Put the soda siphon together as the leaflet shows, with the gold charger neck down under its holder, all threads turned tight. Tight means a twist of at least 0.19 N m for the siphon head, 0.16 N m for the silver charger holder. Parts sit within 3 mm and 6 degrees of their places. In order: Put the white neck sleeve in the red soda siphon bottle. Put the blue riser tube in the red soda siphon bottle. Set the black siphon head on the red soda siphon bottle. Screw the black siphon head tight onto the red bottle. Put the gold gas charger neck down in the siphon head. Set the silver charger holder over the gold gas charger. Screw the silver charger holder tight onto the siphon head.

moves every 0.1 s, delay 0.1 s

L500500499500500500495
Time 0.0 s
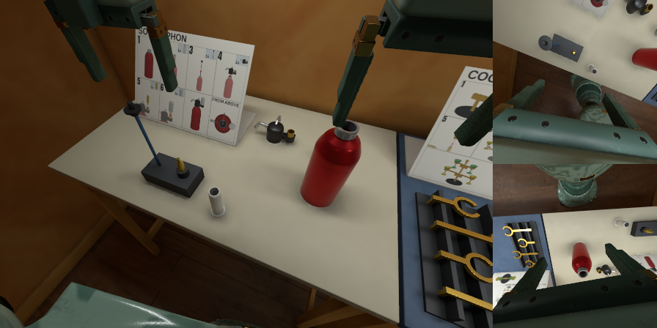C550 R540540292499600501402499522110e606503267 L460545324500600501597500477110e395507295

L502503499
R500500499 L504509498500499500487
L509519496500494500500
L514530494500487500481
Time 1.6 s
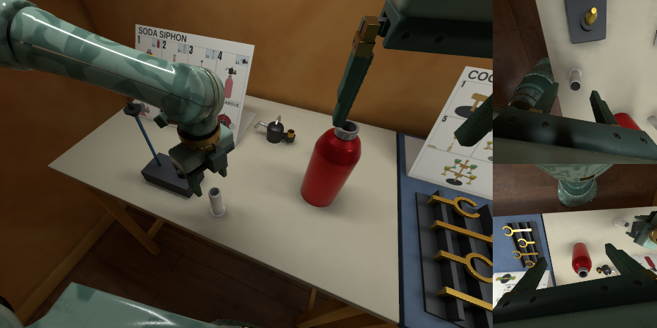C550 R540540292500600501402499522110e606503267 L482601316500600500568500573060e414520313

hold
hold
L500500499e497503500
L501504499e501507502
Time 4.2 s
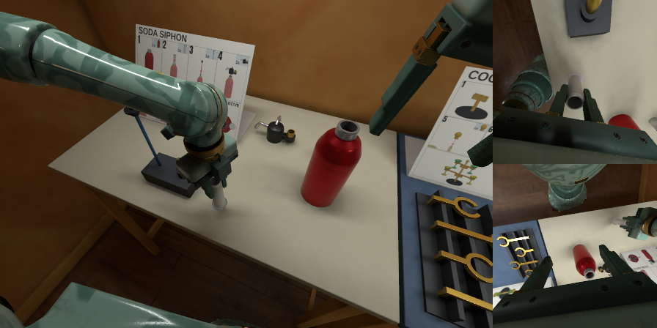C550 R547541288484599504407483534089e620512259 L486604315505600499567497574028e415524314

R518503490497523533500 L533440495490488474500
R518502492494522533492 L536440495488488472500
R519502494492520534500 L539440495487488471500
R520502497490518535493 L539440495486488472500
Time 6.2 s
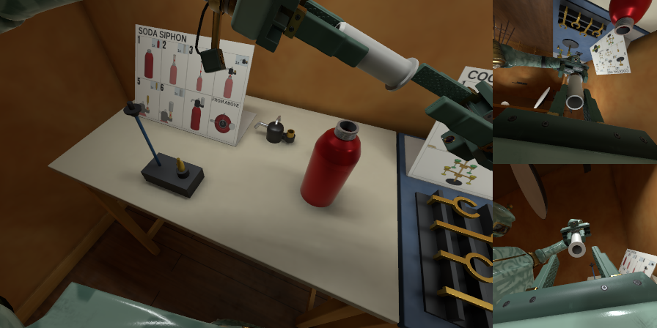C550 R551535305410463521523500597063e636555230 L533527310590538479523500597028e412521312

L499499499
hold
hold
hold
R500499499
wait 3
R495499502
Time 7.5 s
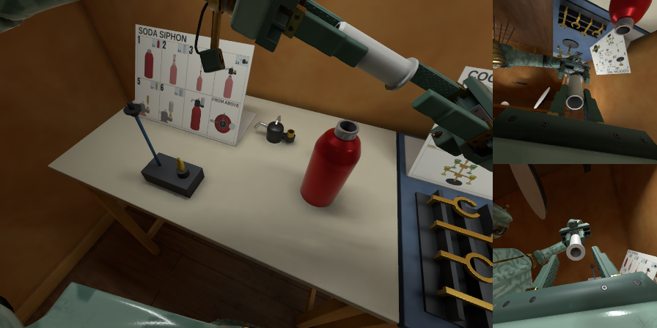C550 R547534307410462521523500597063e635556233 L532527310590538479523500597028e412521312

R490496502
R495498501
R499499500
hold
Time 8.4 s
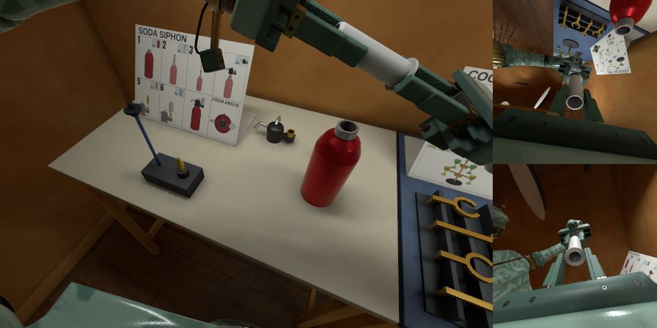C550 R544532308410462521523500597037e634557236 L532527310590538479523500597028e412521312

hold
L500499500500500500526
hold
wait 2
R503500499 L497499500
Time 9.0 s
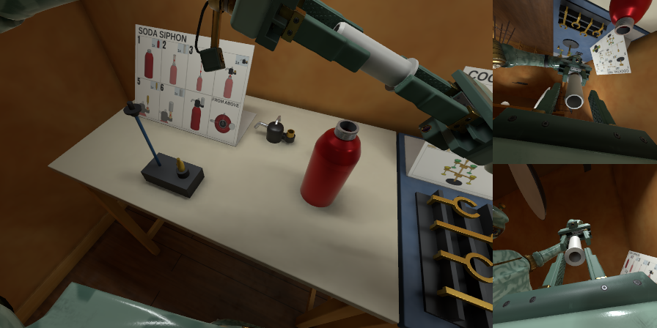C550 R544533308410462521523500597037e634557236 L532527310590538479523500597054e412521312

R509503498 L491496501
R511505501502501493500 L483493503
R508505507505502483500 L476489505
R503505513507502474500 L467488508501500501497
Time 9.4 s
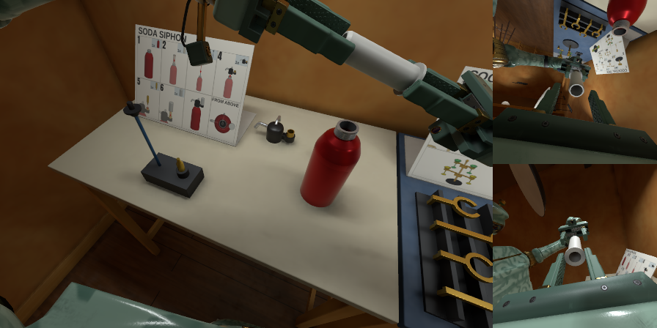C550 R547534308409465521523498597037e635556234 L529526311590538479523500597054e409521311

R500505514508502467500 L459489511503500504500
R498505513509501463500e499459514 L452494513508501510500
R499505513509500462500 L446501516515502519500
R500504512509497462500 L443508518519503525496
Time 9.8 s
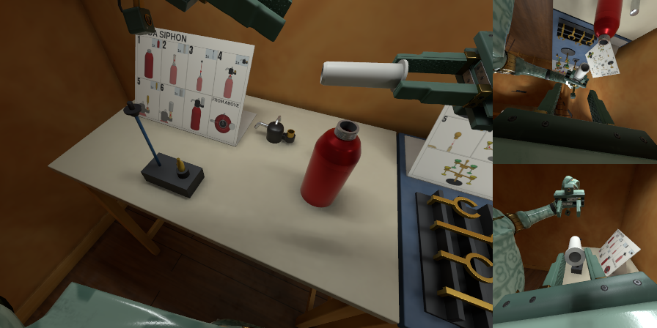C550 R547536314403512521517473595037e636542239 L509522316586549482523494597051e399522305

R501504512509494463500 L443514520520504529500
R501504513508492463500 L443519522519506531500
R501503512507490463500e476453527 L443522522518507532500
R502502511506488463500 L444523522517507533497
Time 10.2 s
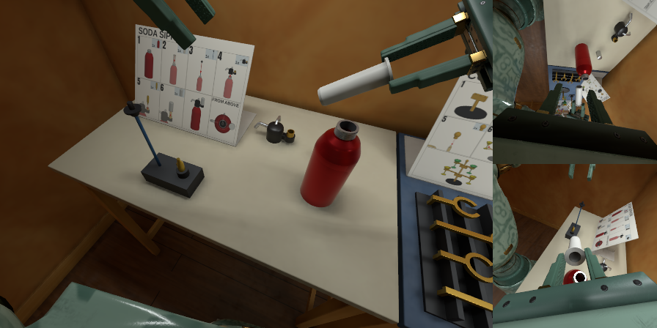C550 R548538320421559517489459590037e630526249 L484529325557582496536479591047e394515298

R503501510504486463500 L444524522516508533500e500486493
R503501511502485464500 L446526522515509534500e500484491
R503501511500483465500 L447529521513509535500e501483491
R503503511498483466500 L451532520510509533500e501492496
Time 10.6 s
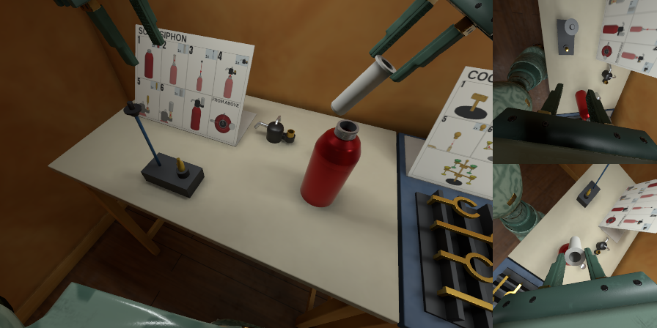C550 R549539325460591509451471582037e615506261 L461540334514598512556482581044e393510295

R502504513497483468500 L456534519508508529500
R500507511497486476500 L465533517505505523500
R499511506498492487500 L477530513503503514500
R501512502 L488524508502502507500
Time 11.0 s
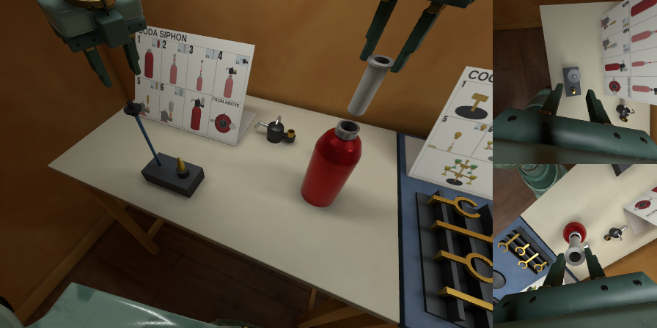C550 R550541330499600501428498570037e594493269 L444554342479595522568498574044e393510295

R501507499499499500500 L494517504
L496510502
hold
hold
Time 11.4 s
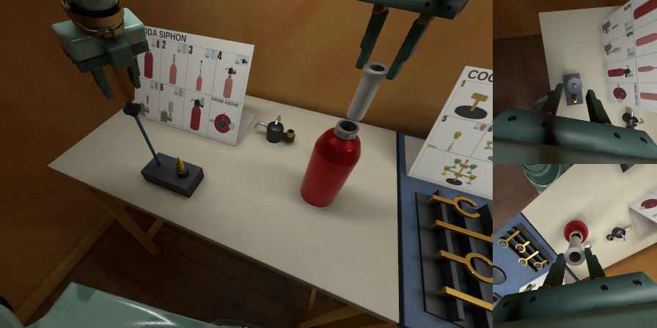C550 R550544330500600500427500569037e592494271 L441561344475594523568500573044e391514296

hold
hold
hold
R500504501 L500500499
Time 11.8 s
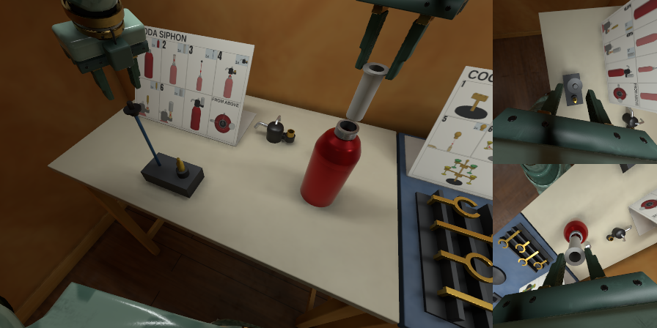C550 R550544330500600500427500569037e592494271 L441560344475594523568500573044e391515296

R500509502
R500512501
R500515500
R500521500
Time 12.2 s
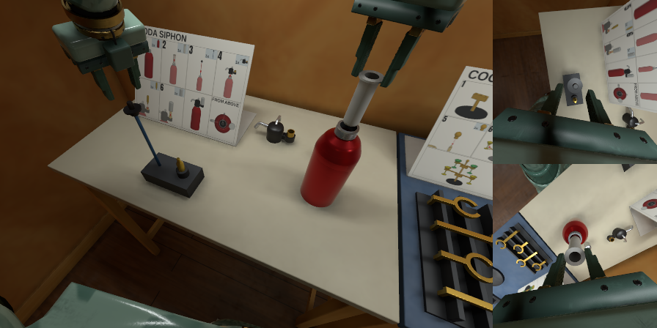C550 R550548331500600500427500569037e592496272 L441561343475594523568500573044e391515296

R500525500
R501528500
R501528499 L500500500
R500526499 L500505500
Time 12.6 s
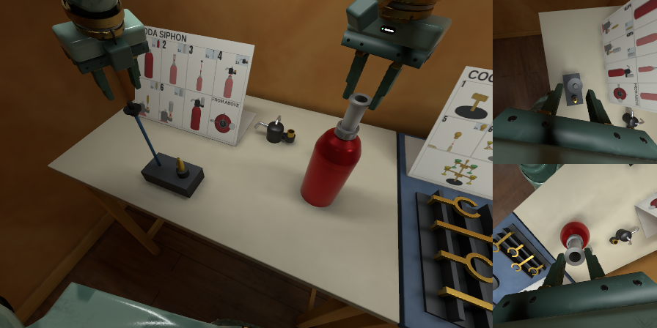C550 R550559331500600500427500569037e595501274 L441561344475594523568500573044e391515296

R500523499 L500510501
R500518499 L499516503
R500513500 L497519504
R500508500 L496516503
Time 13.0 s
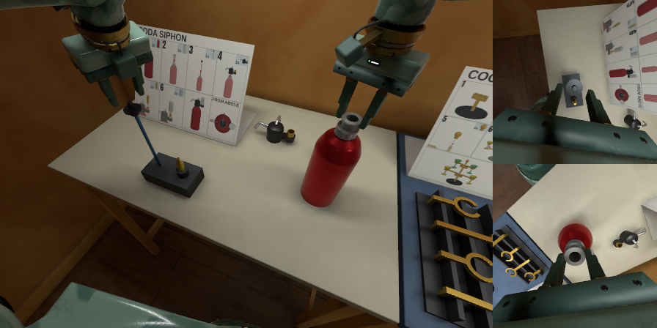C550 R550569331500600500427500569037e597506276 L441566345475594523568500573044e391517297

R500505499 L497510502
R500502499 L499505501
hold
hold
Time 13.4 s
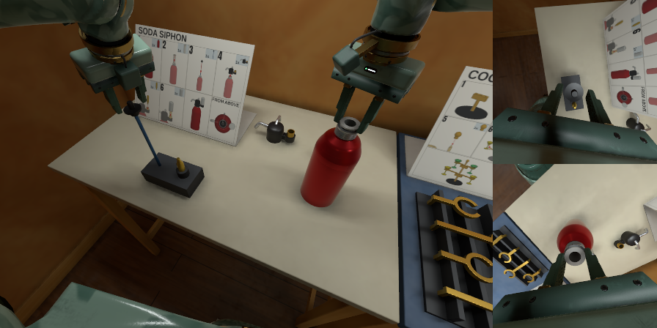C550 R550571331500600500427500569037e598507276 L440570346475594523568500573044e390520297

L500499499500500500460
L500499499500500500460
L500500499500500500476
hold
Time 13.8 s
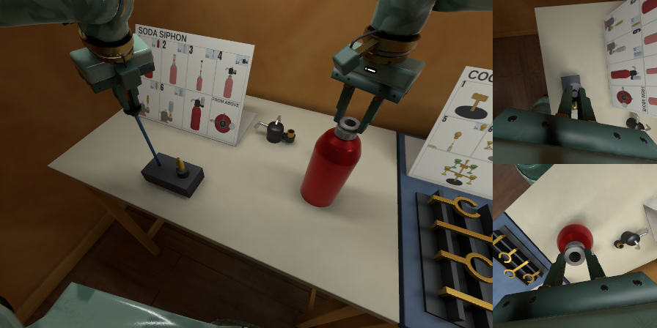C550 R550571331500600500427500569037e598507276 L440570346475594523568500573011e390520297

hold
hold
R500500499500500500522
hold
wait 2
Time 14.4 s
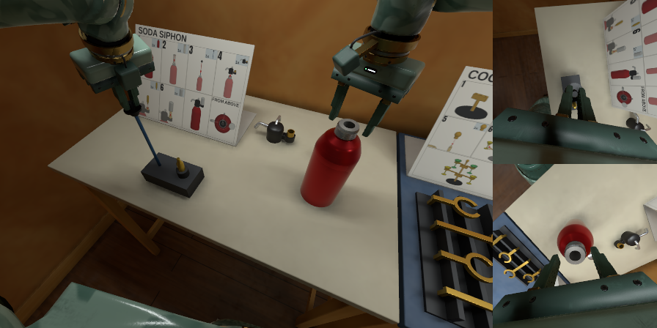C550 R550571331500600500427500569059e598507276 L440570346475594523568500573011e390520297

R500496500 L500496500
R499490500 L500490500
R504485497 L500481500
R513482493 L500472499
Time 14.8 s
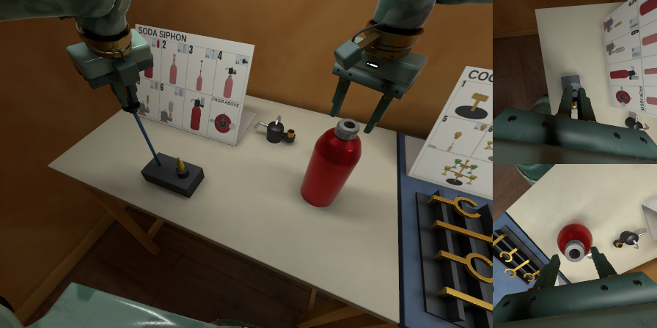C550 R550568331500600500427500568059e597506276 L440567346475594523568500573011e391519297

R525484487 L502463499500501500500
R538489482 L506456499500503500500
R543495480 L515451499500508501500
R537498482 L526450498500515501500
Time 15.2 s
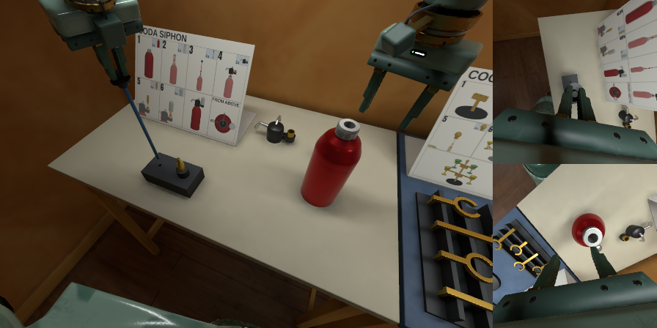C550 R563562325500600500427500569059e605503269 L442551346477594524571500570011e393511295

R528499487 L535452498501521500500e522478505
R519500491 L541456498501525500500e525483508
R510500494 L546461497500527500500e528485510
R504500498 L550464497500528500500
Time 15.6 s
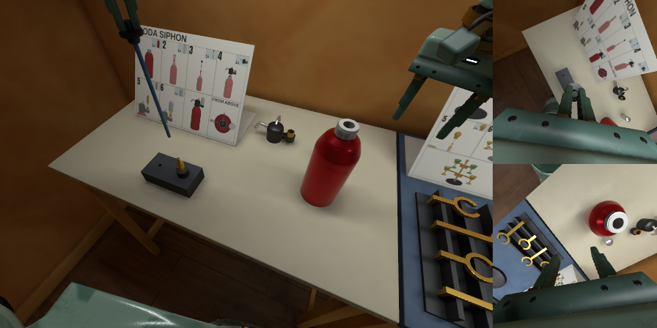C550 R574562320500600500427500569059e614504260 L457531345485594531590500544011e402501297

L553467496500528499500
R500500499 L554471496500528499500
R500500499 L555473496500528499500
L557474495501528499500e543496512
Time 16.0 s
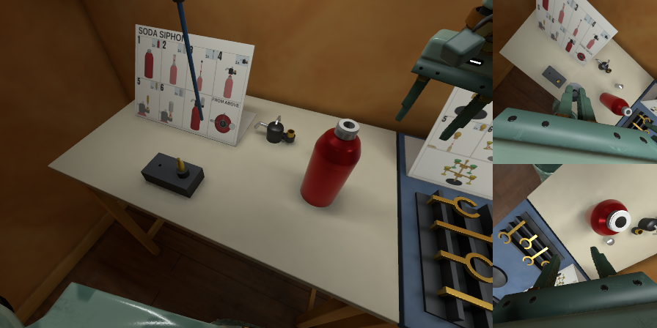C550 R574562320500600500427500569059e615504260 L480517343499594534600500503011e417495302

L558475494501527499500e546499511
L558477495501527500500
L556479495501525500500
L554481495501521499500
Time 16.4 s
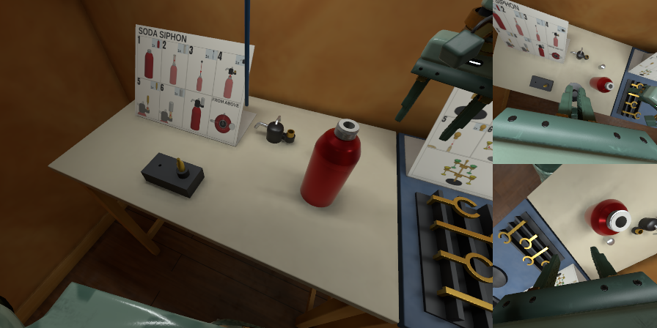C550 R574563320500600500427500569059e614504260 L505506341512594531593501463011e437493305

L547484495501515499500
L537488496501509499500
L526491498501504499500
L517493499
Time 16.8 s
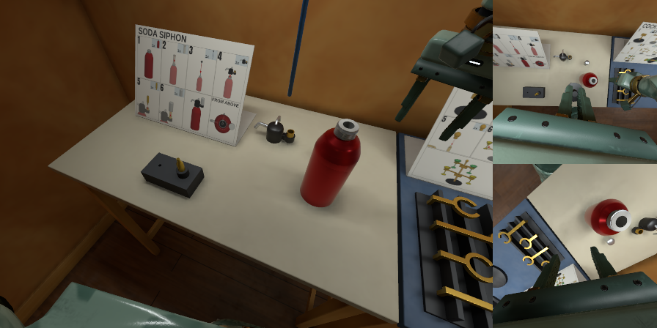C550 R574563320500600500427500569059e614504260 L522501339518594528584500446011e457491303

L510496499
L504498499500500500500
hold
hold
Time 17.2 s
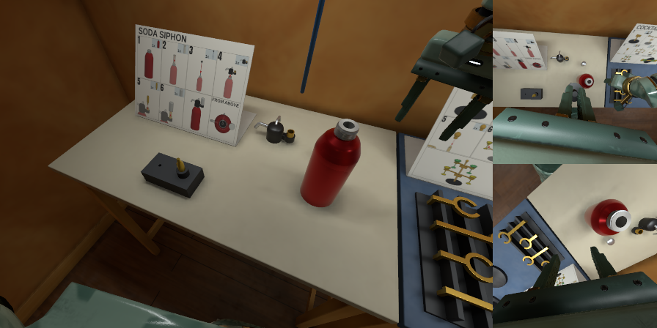C550 R574563320500600500427500569059e614504260 L528499339519594528583500445011e464491300

L499500500
hold
hold
B500502497
B501507489
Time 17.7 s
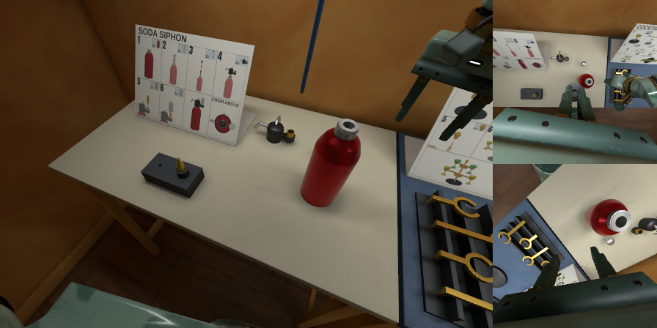C550 R574563320500600500427500569059e614504260 L528499339519594528584500445011e464491300

B502515477
B503524464
B505531452
B506537443
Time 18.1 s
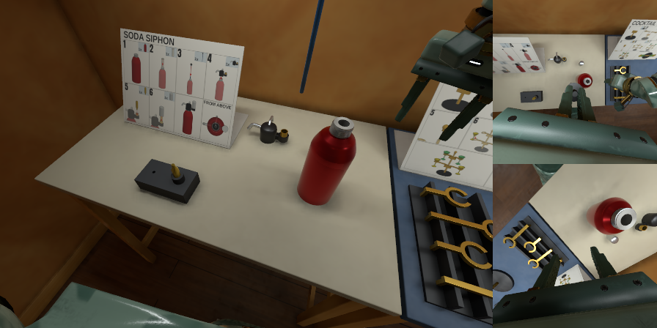C550 R574563320500600500427500569059e615504261 L528499339519594528584500445011e464491299

B507542435
B508546429
B508548425
B508549423
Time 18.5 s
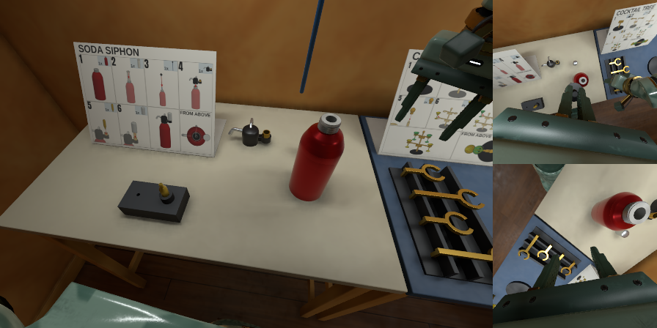C550 R574563320500600500427500569059e616504262 L528499339519594528584500445011e465491298

B509549424
B508548427
B507544432
B507540439
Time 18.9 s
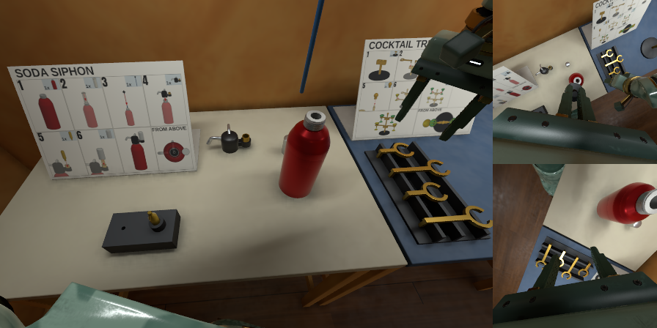C550 R574563320500600500427500569059e616504262 L528499339519594528584500445011e465491298

B505534448
B504527458
B503520470
B501512482
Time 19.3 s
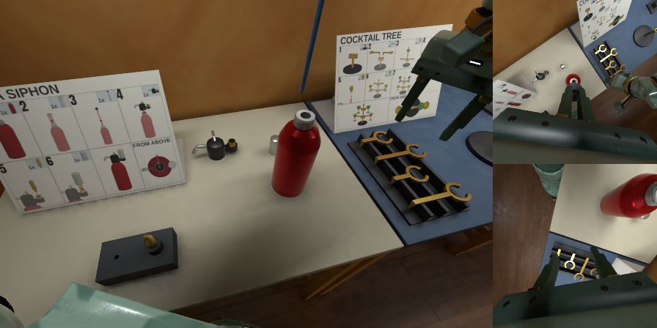C550 R574563320500600500427500569059e615504260 L528499339519594528584500445011e465491299

hold
hold
hold
hold
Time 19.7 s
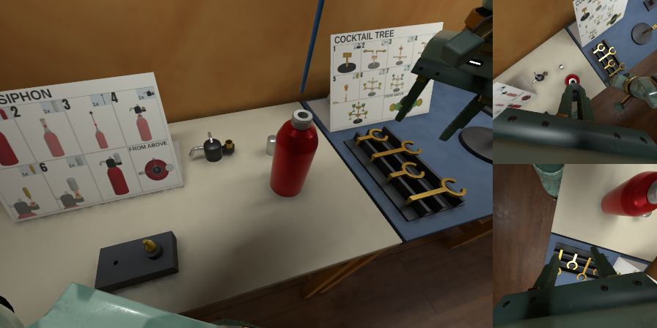C550 R574563320500600500427500569059e614504260 L528499339519594528584500445011e464491300

hold
hold
hold
hold
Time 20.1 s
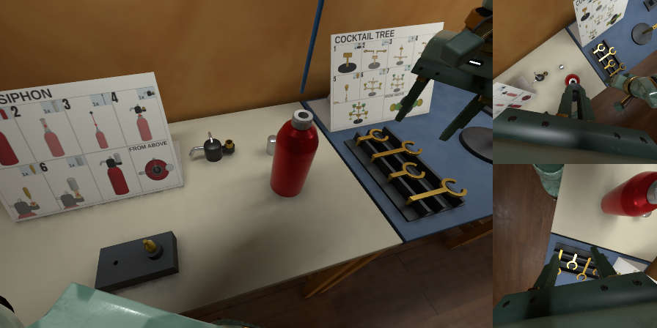C550 R574563320500600500427500569059e615504260 L528499339519594528584500445011e464491300

hold
L501503499
L503507498500501500500
L504512499
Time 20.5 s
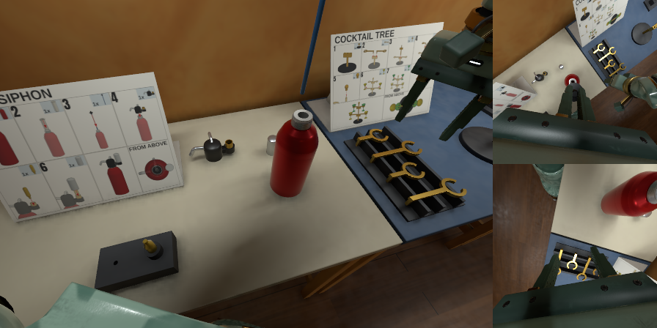C550 R574563320500600500427500569059e615504260 L528500339519594528583500445011e464491300

L505515498500501500500
L503514499500501500500
L501510499
hold
